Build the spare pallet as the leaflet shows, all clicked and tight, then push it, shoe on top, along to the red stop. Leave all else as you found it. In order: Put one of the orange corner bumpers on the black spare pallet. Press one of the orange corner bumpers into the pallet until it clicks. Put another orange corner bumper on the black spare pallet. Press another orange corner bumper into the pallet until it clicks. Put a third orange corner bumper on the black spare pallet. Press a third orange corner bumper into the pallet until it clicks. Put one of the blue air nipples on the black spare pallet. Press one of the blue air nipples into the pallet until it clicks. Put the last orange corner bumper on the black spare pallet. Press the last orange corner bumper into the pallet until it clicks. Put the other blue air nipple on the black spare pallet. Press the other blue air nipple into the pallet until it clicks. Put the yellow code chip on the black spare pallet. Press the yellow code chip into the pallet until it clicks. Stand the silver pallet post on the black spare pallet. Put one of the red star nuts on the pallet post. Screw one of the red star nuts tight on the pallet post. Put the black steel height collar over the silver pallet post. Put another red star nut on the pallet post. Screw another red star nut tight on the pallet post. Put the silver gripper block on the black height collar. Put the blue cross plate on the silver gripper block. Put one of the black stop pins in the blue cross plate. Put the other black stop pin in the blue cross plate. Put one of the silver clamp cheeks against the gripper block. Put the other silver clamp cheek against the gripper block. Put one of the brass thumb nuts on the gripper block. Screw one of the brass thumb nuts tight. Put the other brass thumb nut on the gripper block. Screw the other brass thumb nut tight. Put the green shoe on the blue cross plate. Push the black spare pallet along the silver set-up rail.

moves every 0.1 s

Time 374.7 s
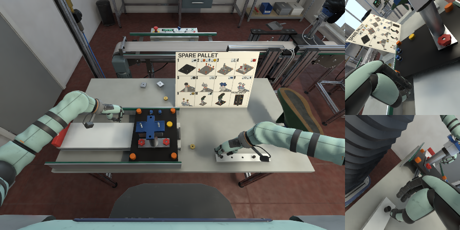C556 R554663312500600500400500501024t513521604i520557605m506558605e619580270 L435650349500600500413500450000t512466600i520462604m505460604e387597272 E500554

R501509499 Lt504476487i496510494m498512492
R502517499 Lt502485492i498505497m497508495
R501518500 Lt502493496i500502499m498504498
R501514500500500500500 Lt500501500i502499501m498500501
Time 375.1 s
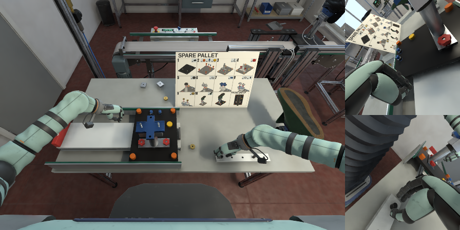C556 R555670312500600500400500501024t513521604i520557605m506558605e617584270 L435650349500600500413500450000t513463600i521463604m506460604e387597272 E500554

R500507499 Lt499507502i501495502m498497502
R500501499
hold
Rt500503500i500498500m500497500 Lt501495498i499502499m500503498
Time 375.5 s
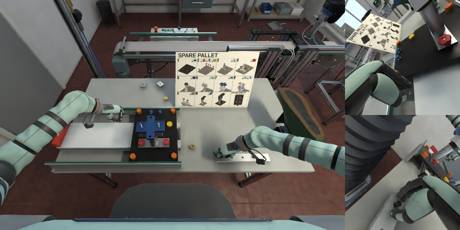C556 R555672312500600500400500501024t513521604i520557605m506558605e616586270 L435650349500600500413500450000t512469601i521459605m504458605e387597272 E500554

Rt500505500i500496500m500495500 Lt503480492i497509496m499511494
Lt505469483i495515492m498516489
Rt500504500i500496500m500495500 Lt504476487i496510494m498512492
Rt500504500i500496500m500495500 Lt502484492i498505497m497507495
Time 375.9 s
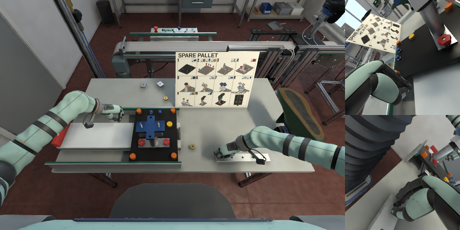C556 R555672312500600500400500501015t513525604i520553605m506553605e616586270 L435650349500600500413500450000t512463600i518463604m506461604e387597272 E500554

Ri500496500m500495500 Lt501492496i500503499m497504498
Rt500504500i500496500m500495500 Lt500500499i502499500m497500500
Rt500504500i500496500m500495500 Lt499507502i501495502m498497502
R500499499t500499500i500496500m499500500
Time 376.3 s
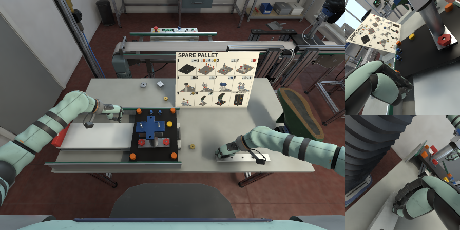C556 R555672312500600500400500501008t513528604i520549605m506548606e616586270 L435650349500600500413500450000t512463600i521461604m503460604e387597272 E500554

Ri500496500m500501499
Rt500502500i500499500m500498499 Lt501495498i499502499m500503498
Rt500507498i499499499m500495498 Lt503480491i496510495m499511493
Rt500508498i499499499 Lt505469483i494516492m499516489
